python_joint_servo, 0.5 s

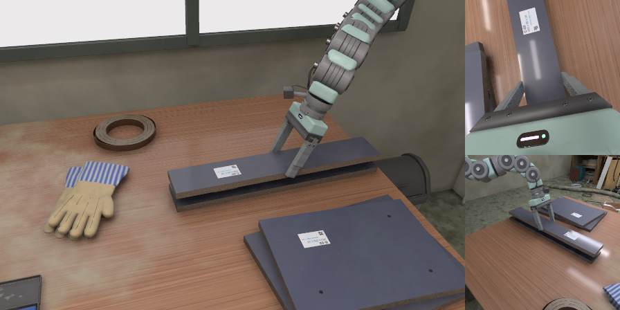R joints -39 -6 14 33 9 -32 -129, 456 154 861, 40 2 -92, 4 -100 0, 90. Torso joints 463. Camera 872 962 1525, -26 -77 -59, -95 29 4
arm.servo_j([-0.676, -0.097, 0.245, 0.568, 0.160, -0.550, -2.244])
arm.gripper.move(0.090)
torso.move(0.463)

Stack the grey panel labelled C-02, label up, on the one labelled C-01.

arm.servo_j([-0.682, -0.097, 0.245, 0.567, 0.157, -0.548, -2.241])
arm.gripper.move(0.080)
